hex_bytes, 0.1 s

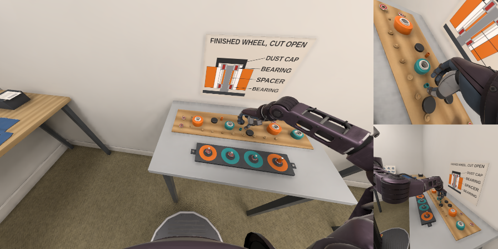R 270 449 394, 0 100 -1, -36 0 93, 23, tips 12 22 104, 20 57 106, 5 57 105, -8 34 55, -18 33 50. Base. Camera 1361, 0 75 66, 100 0 0

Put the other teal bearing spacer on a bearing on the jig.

7FC80481480A7EF822B58800800800800800800800800800800800800800800800800800800
